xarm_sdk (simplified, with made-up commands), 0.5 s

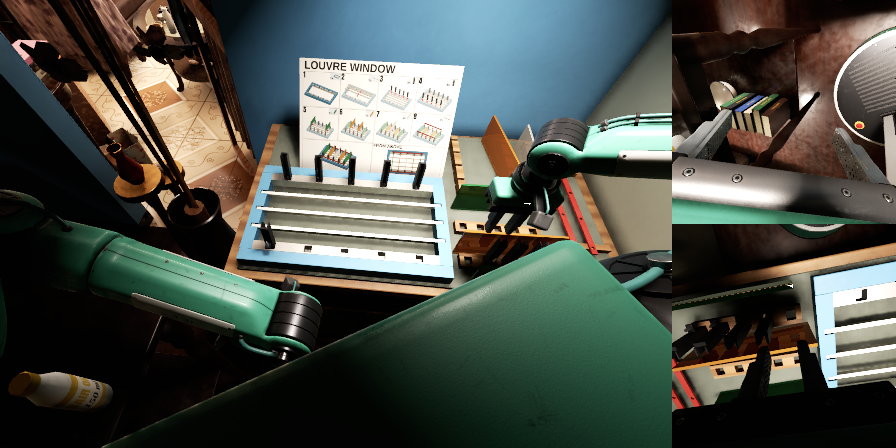R 317 -482 172, -1 1 -100, 49 87 0, 29. L 297 65 90, 16 46 -87, -66 -61 -44, 110. Base. Head -24 56. Camera 119 -32 712, 52 -22 -83, -40 -92 0
right.set_servo_cartesian([316.7, -482.2, 172.2, 179.9, -0.4, 150.9])
right.set_gripper_position(227)
left.set_servo_cartesian([297.5, 65.0, 90.3, -153.2, 11.5, -41.3])
left.set_gripper_position(850)
base.move(0.0, 0.0, 0.0)
head.move(-23.6, 55.5)

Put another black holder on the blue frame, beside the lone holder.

right.set_servo_cartesian([302.5, -510.1, 154.5, 180.1, -0.6, 150.9])
left.set_servo_cartesian([298.0, 64.8, 90.4, -153.2, 11.5, -41.3])
head.move(-23.6, 55.4)
